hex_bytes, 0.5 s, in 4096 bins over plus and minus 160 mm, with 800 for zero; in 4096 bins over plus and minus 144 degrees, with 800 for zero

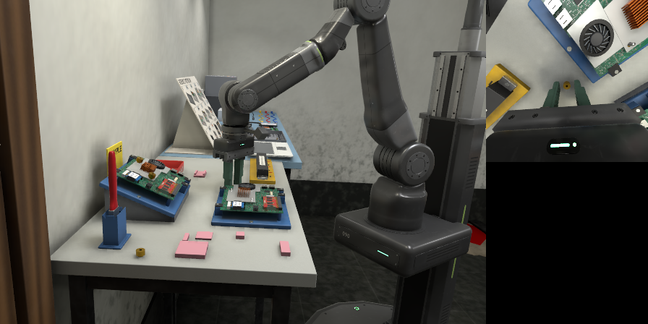R -14 291 956, 0 100 0, -61 0 -79, 28. Camera 309, 1 24 97, 100 -4 0

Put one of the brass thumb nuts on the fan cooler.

8097FE808800800800FFD
